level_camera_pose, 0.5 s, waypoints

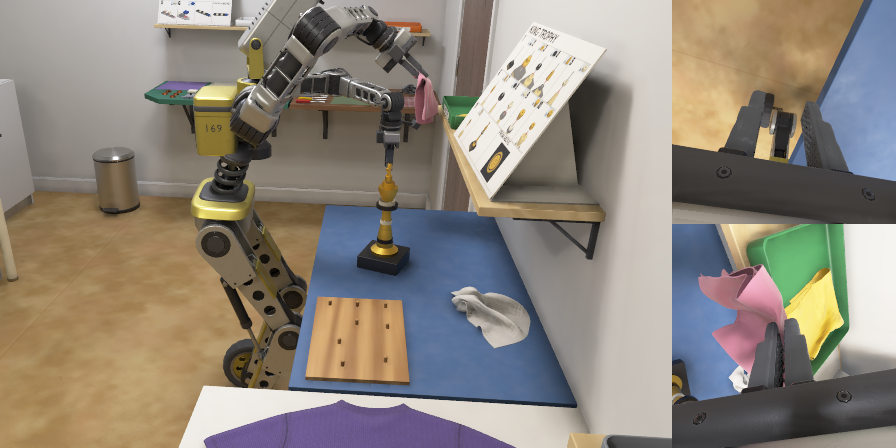R 237 290 1643, 76 64 -7, 64 -77 -6, 4. L 188 630 1907, 0 100 0, 2 0 -100, 33. Base. Camera 751, 1 41 91, 100 -2 0
R559572661576564493564423494004 L547657727500600500502500400033 B500500500

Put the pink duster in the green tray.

R593581658567574493574433493006
